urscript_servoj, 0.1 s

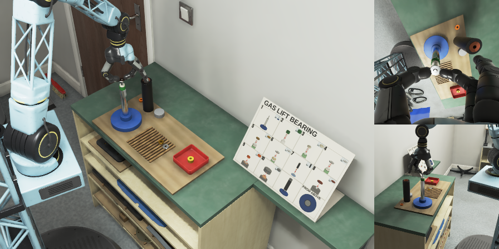R joints -36 15 0 122 0 43 42, 479 299 1053, 0 0 -100, 99 -12 0, 17, tips 0 -24 158, 30 94 176, 0 17 160, -30 94 176. Torso joints 528. Camera 26 -1191 2269, 33 64 -69, 89 -45 0
servoj([-0.6225, 0.2602, -0.0045, 2.1341, 0.0036, 0.7511, 0.7389])
rq_move(226)
set_thumb([0.000, -0.024, 0.158])
set_index([0.030, 0.094, 0.176])
set_middle([0.000, 0.017, 0.160])
set_ring([-0.030, 0.094, 0.176])
set_torso([0.528])

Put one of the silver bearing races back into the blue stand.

servoj([-0.6223, 0.2790, -0.0039, 2.1409, 0.0036, 0.7264, 0.7393])
rq_move(251)
set_thumb([0.000, -0.019, 0.156])
set_middle([0.000, 0.009, 0.157])
